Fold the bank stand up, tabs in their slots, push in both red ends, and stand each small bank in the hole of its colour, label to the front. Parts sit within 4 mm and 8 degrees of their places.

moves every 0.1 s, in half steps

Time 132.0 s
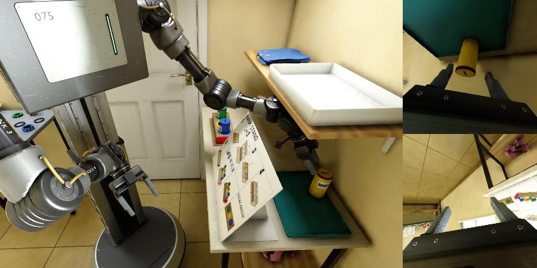C535 R451653363560564451564500577091e421587319 L610644398552580471548501588074e517592454

hold
hold
L510510487502498501497
L520520473503496502500
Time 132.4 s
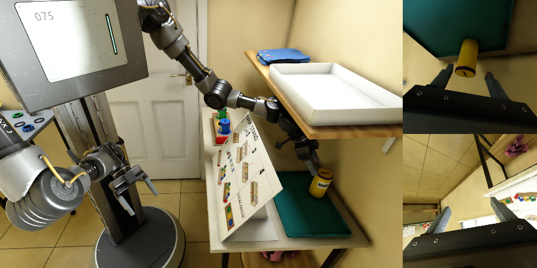C535 R451653363560564451564500577091e421587319 L611645397552581471548501588073e517592453

L532532467
L537540470502498501497
L535540479
L529532484501500498497
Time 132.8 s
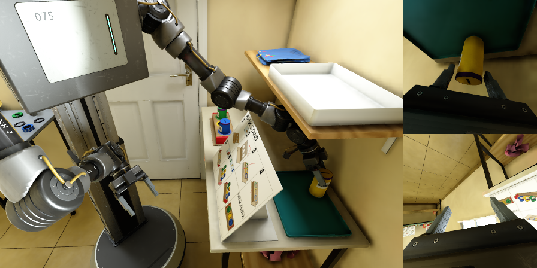C535 R451653363560564451564500577091e421587319 L618653391551581473547500589065e524585442

L516516492
L505506496500500500497
hold
L499500502500500500497
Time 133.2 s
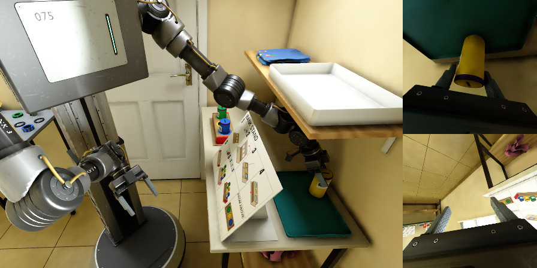C535 R451653363560564451564500577091e421587319 L619654391552581473547500588059e527582439

hold
L500500500500500500497
hold
L500498500500500500497
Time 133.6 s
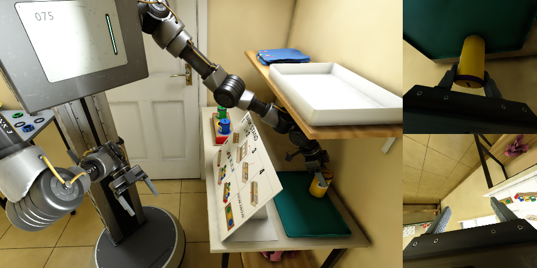C535 R451653363560564451564500577091e421587319 L619654391552581473547500588056e527582439

hold
L500496500
L500480503498502499500
L502462511497504498500
L508458533490514490500
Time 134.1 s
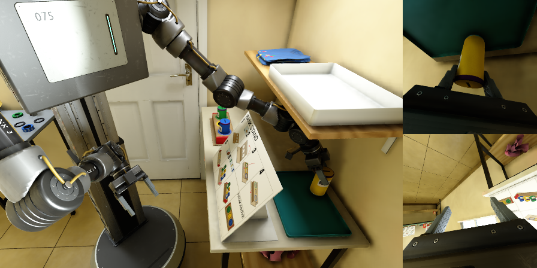C535 R451653363560564451564500577091e421587319 L619651391552581472548500588055e526584442

L510464557481524481500
L507474585475530477500
L500476602475530477500
L487480612478524479500
